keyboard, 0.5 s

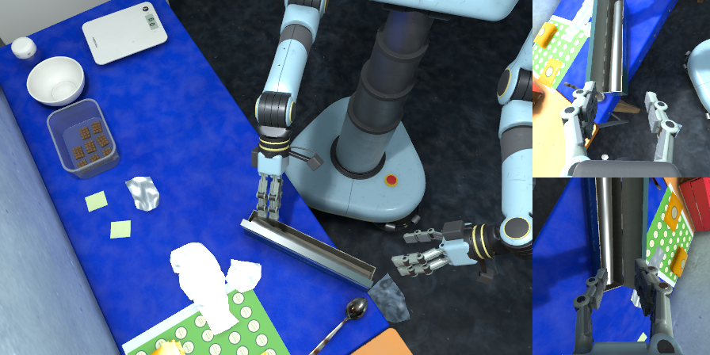R 7 959 351, -3 76 -64, -34 -61 -71, 39. L 282 936 247, -73 68 6, 43 38 82, 66. Camera 1070, -1 91 41, 100 1 0

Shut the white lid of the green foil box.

R> d10 r10 s14 k16 q8 l3 x3
